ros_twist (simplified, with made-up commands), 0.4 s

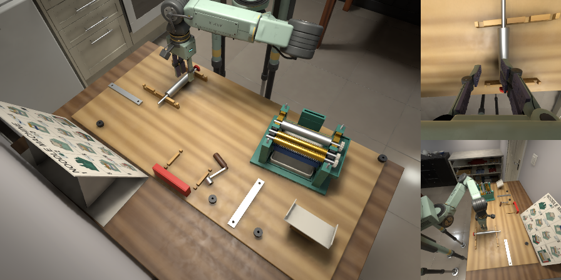R 467 -211 102, 2 0 -100, -58 -82 -2, 39. Base. Camera 1195 -11 795, -54 -9 -83, -12 99 -3

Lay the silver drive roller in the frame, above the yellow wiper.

twist: {linear: {x: -0.034, y: -0.062, z: -0.033}, angular: {x: 0.02, y: 0.02, z: 0.18}}
gripper: {position: 0.039}
cmd_vel: {linear: {x: 0.000, y: 0.000}, angular: {z: 0.000}}
